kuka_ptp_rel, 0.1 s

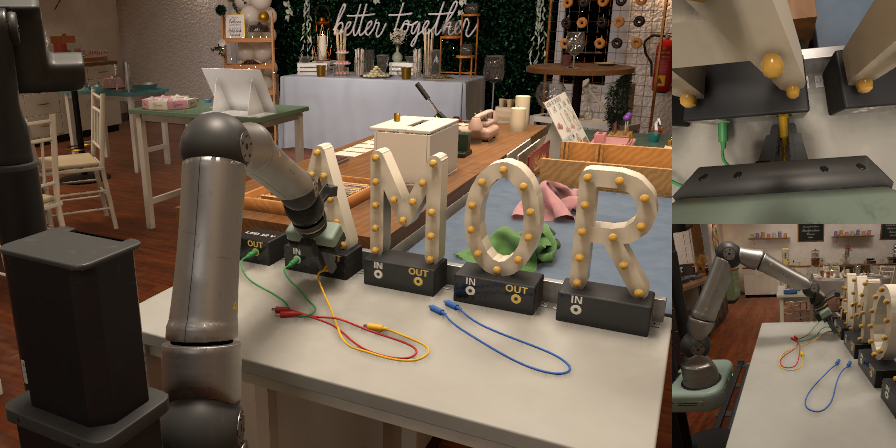R joints -27 21 -14 100 -4 31 18, 630 139 839, 50 1 -87, 1 -100 -1, 12. Torso joints 283. Base. Camera -549 -531 1353, 84 46 -30, 48 -88 -1

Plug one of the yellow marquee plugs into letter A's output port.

PTP_REL {A1 -0.25, A2 0.08, A3 -0.22, A4 -0.31, A5 -0.16, A6 0.57, A7 0.48}
GRIP(31.6)
